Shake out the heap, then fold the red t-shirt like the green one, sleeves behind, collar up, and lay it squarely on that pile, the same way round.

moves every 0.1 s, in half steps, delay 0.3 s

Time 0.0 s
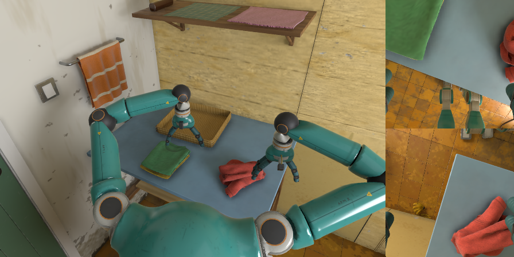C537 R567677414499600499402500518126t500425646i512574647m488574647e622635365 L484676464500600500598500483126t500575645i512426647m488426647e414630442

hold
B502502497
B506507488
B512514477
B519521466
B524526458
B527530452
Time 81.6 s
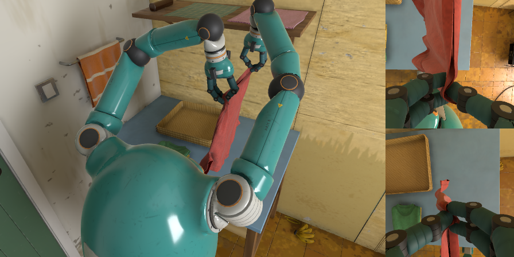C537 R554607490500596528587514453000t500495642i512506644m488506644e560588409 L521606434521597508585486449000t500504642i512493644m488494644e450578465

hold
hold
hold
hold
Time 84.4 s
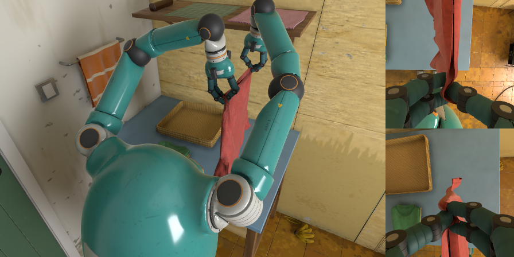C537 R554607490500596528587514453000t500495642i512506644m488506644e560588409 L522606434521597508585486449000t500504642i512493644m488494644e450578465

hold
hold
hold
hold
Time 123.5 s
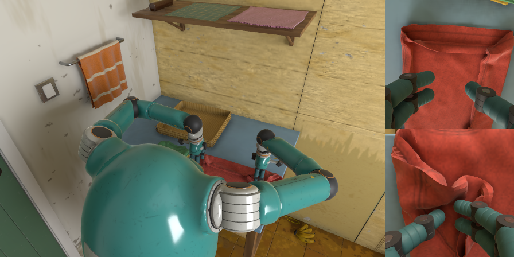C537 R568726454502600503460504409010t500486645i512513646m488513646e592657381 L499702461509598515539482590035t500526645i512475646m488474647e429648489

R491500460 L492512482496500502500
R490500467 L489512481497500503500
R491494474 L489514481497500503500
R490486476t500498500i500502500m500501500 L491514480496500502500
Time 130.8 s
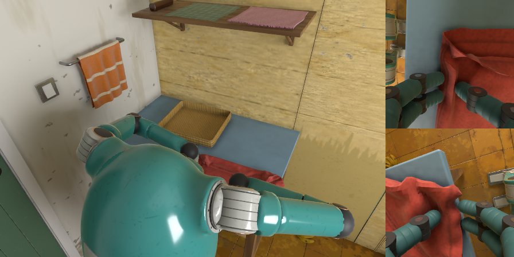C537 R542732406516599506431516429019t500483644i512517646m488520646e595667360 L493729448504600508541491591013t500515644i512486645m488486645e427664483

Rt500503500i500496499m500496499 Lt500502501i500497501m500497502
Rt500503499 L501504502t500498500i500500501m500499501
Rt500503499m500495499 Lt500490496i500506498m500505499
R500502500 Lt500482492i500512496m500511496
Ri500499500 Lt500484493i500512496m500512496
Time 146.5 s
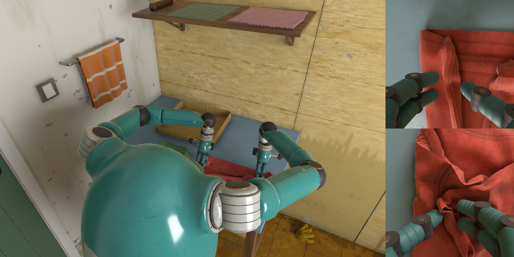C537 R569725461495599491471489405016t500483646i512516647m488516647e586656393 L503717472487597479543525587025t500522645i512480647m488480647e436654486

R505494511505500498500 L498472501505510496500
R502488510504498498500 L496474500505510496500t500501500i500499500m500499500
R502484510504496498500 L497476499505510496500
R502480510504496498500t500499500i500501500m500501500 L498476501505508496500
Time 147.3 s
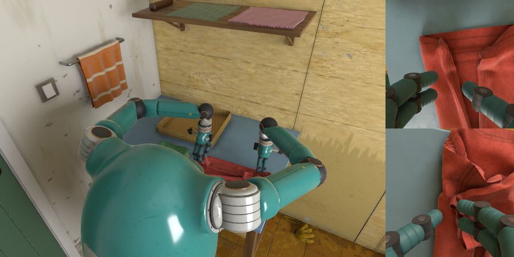C537 R571720466499600498472497404017t500482646i512517647m488517647e586653394 L502705474492599488557514581028t500523645i512478647m488478647e433647488

R497460508502492499500 L496480500503508497500
R497458508502490499500t500498500i500502500m500502500 L496480500503508497500
R496456506502490499500 L496482500502508499500
R496452506502488499500t500498500i500502500m500502500 L494484501502508499500
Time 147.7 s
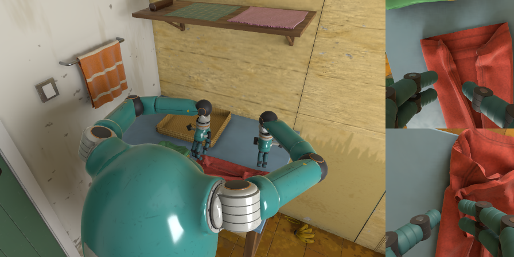C537 R571712468500600499477499403021t500480646i512518647m488518647e586649396 L502701474494599491563511577028t500523645i512478647m488478647e431644489

R495450504500488500500 L493486499501508497500
R495452504500488500500m500502500 L495488498501508497500
R495464504500490500500i500501500 L496492500500506500500
R496474502500492500500 L496494500
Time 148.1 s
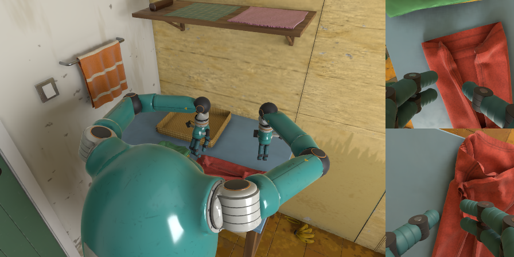C537 R569700470500600500487500401025t500478646i512520647m488520647e587644397 L500697474496600493569508572028t500523645i512478647m488478647e429642489

R498488501 L498496501500502500500
R500496500 L500498500
R500500500
hold
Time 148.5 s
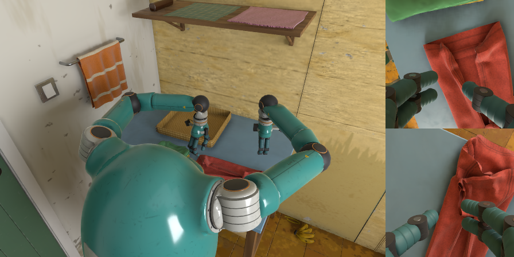C537 R569695470500600500492500400026t500478646i512521647m488521647e587641397 L500695474495600493570508571028t500523645i512478647m488478647e428641489

R500504500 L500504500
R500522500498500501500e507514506 L499520498498500501500e503520507
R499546498496500502500e517538510 L499542498496500502500e506546519
R499562498496500502500e527556512 L499556498496500502500e509568526
R503550501e530554509 L501548502e508568527
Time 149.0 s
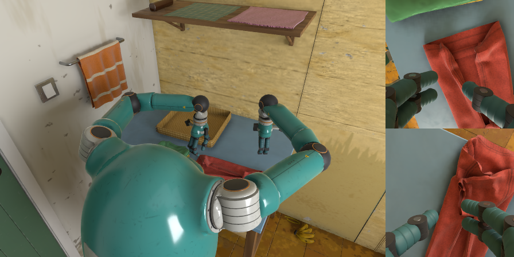C537 R569697470500600500492500400026t500478646i512521647m488521647e587642398 L500697473495600493571509570028t500523645i512478647m488478647e429643490

R501538502e525552507 L501540502e508564523
R500530500502500499500e522548506 L500532500e508558518
R500518500504500498500e519540505 L501522502504498498500e508550518
R501502502e515530504 Le509538516
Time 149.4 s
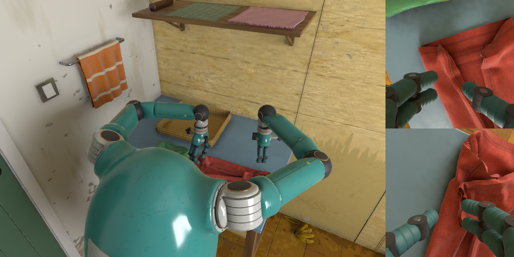C537 R569710470499600498492498400026t500478646i512521647m488521647e593654400 L499709473494599491571510570028t500523645i512478647m488478647e430658495

R503492501502500499500 L501496502502500499500
hold
hold
hold
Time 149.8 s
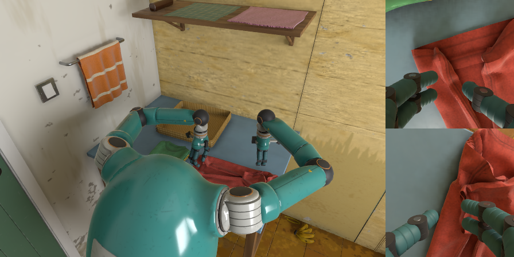C537 R569712470500600500492500400026t500478646i512521647m488521647e596661401 L500712474495600493570508571028t500523645i512478647m488478647e431666498

hold
R490500507499494498500 L497502497501506497500t500501500i500499500m500499500
R477498512499486498500t500499500i500501500m500501500 L493502494503514497500
R461496521499476498500 L489500494502522495500
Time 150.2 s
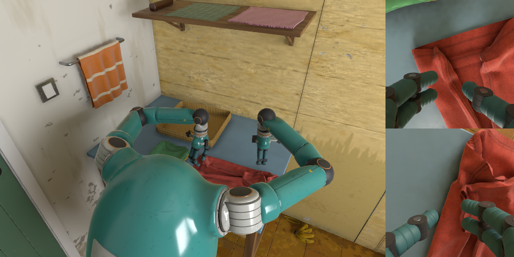C537 R569711470500600500492500400026t500478646i512521647m488521647e596660400 L500711474495600493570508571028t500523645i512478647m488478647e431666498

R451496528497468499500t500498500 L486502493503528492500t500501500i500499500m500499500
R442496532497464497500i500501500 L484502494504532489500
R438496534498462496500i500501500m500501500 L483502492506536489500t500501500i500499500m500499500
R436498534498462496500 L483500492507536490500
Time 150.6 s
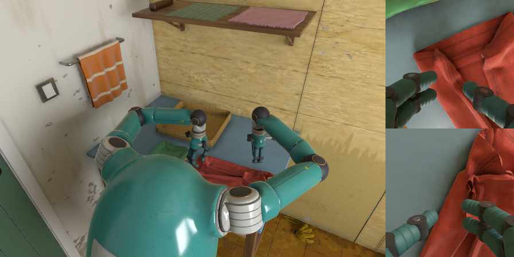C537 R561710475501600499509499400028t500477646i512522647m488522647e592660407 L498712472499600496581504559030t500524646i512477647m488477647e428666498

R436500534497462499500t500499500i500501500m500501500 L483500492508536492500t500501500i500499500m500499500
R435500535497462499500i500501500m500501500 L486502493508536492500
R433500536497462497500t500499500i500502500m500501500 L489504494508536492500t500501500i500499500m500499500
R432504534495462498500 L486504493508536492500
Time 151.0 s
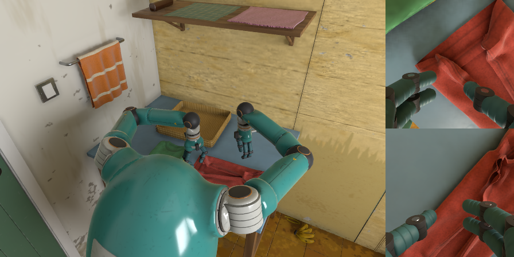C537 R548710482504600498537497407030t500476646i512523647m488523647e582659418 L494712471505600500594495535031t500525646i512477647m488476647e422665498

R429506533496464500500t500499500m500501500 L486504493508536494500t500501500
R426510530496464500500 L489506494510536493500
R424514527495462498500t500499500i500501500m500501500 L489508496511536495500i500499500m500499500
R422518526493462499500 L489512494511536495500
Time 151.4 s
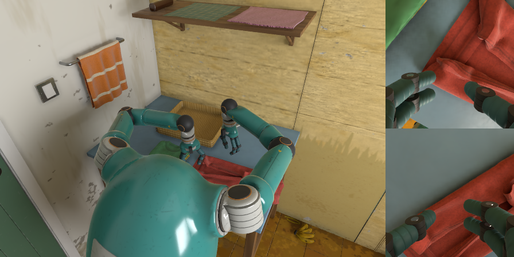C537 R532710489505600496562493421032t500475646i512524647m488524647e569658428 L491712469511599504599488508033t500526646i512476647m488475647e418665498

R421522524492464501500t500499500m500501500 L490512493511536495500
R421524519492466501500 L491514495511534495500
R425524518494468501500 L492514497512532497500t500501500
R441520515496476502500 L495510498510526498500
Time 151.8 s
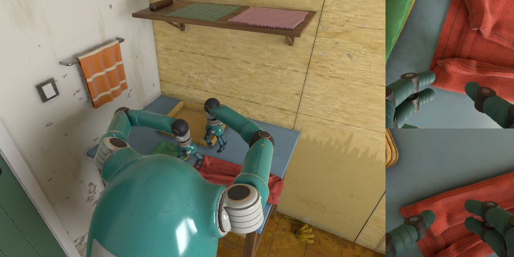C537 R515714495507599492581489442034t500474646i512525647m488525647e552657437 L489715468517598509597485479034t500526646i512475647m488475647e414665498

R460514509496484502500 L497506497505518498500
R480508504498492501500 L499504498502508499500
hold
hold
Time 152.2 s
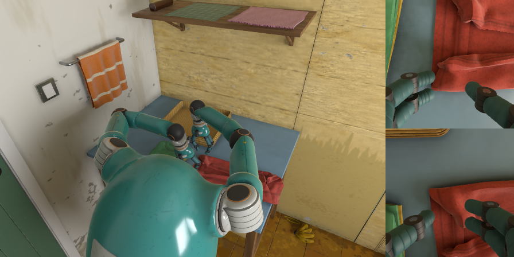C537 R502718497508599489591488459035t500474646i512525647m488525647e537658440 L488717468521597512590486459035t500527646i512475647m488475647e411666497

L500500500
R500502500 L500502500
R500512500 L498512501
R500522500 L495522502
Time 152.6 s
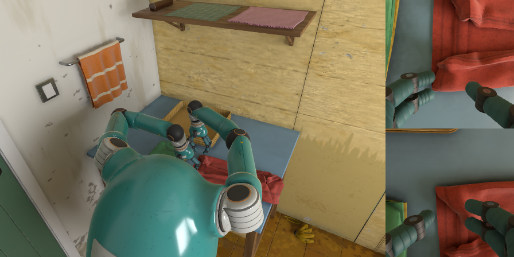C537 R501719497509599489591488460035t500474646i512525647m488525647e536658440 L488717468521597512590486459035t500527646i512475647m488475647e411666497

R498532501 L493532503498500501500
R499536503501500502500 L495536504
R498534501 L495534504498500501500
R500528500 L495526502498500501500
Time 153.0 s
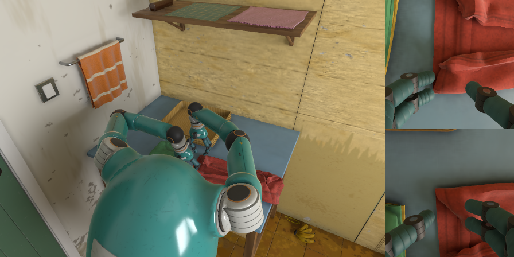C537 R501723497508599489591488460035t500474646i512525647m488525647e535660440 L487721468520597512590486459035t500527646i512475647m488475647e409668496

R500516500 L496514502
hold
hold
hold
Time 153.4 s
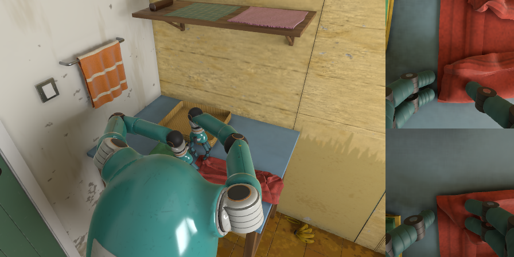C537 R501729498508599489591489460035t500474646i512525647m488525647e535663439 L486727469520597510590486459035t500527646i512475647m488475647e407671495

R500502500 L500502500
hold
R500504500 L500504500
R500506500
L502504499m500499500
Li500499499
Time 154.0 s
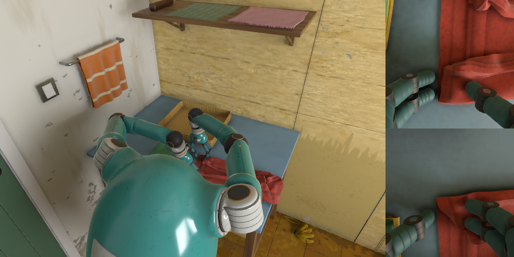C537 R501729497508599489591489460035t500474646i512525647m488525647e535663439 L486727469520597511590486459035t500527646i512475647m488475647e407671495

R500502500i500500499 Lm500499500
L500502500
R500504500i500501499m500501499
hold
Rt500503499i500499500m500498499 L500504500t500497499i500502500m500501500
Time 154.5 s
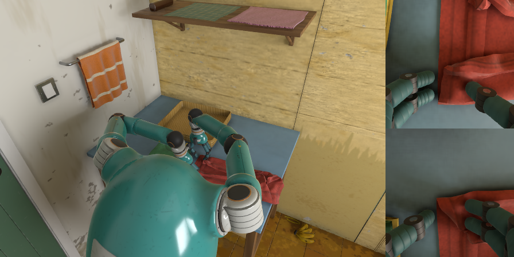C537 R501730497508599489591489460035t500474646i512526646m488525646e534664439 L486728469520597510590486459036t500527646i512474646m488474646e408671495

Rt500506498i500496500m500495499 Lt500490497i500507498m500507498
R502504499t500511497i500493499m500492499 Lt500482494i500513497m500513497
Rt500514496i500489498m500489498 L502502499t500479492i500516495m500517495
Rt500516494i500487496m500487496 Lt500484494i500513496
Rt500511496i500490497m500489497 L500500500t500512505i500494503m500493503
R498504501t500503500i500495500m500495500 L501502502t500521508m500488505
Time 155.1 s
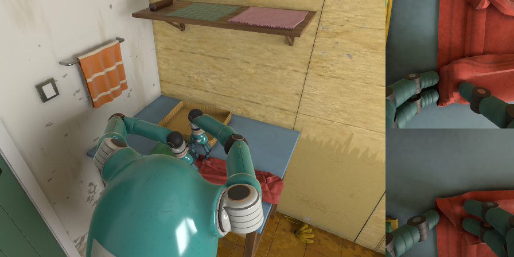C537 R502730497508599489591489460020t500483643i512521645m488519645e535664439 L487728469520597510590486459010t500512641i512485644m488485644e407672495

Rt500494504i500502503m500502503 Lt500522508i500489504
R500502500t500492505i500505503m500505503 L500502500t500507502
Rt500494503i500503502m500503502 L500504500t500499500
R502504499t500498501 Lm500494502
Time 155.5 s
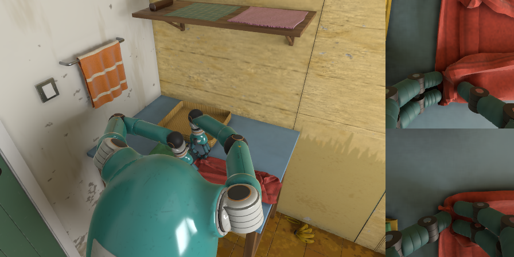C537 R501730497508599489591489460004t500491641i512513644m488511644e534664439 L487728469520597510590486459026t500524646i512480646m488482645e408672495

Lm500493502
Rt500499500m500502501 Lt500496499i500502500m500498501
Rt500497501i500504502m500505502 Lt500492498i500505499m500503500
Rt500494501i500506502m500507502 Lt500487495i500509497m500507498
Rt500494501m500508502 Lt500500501i500500501m500498501
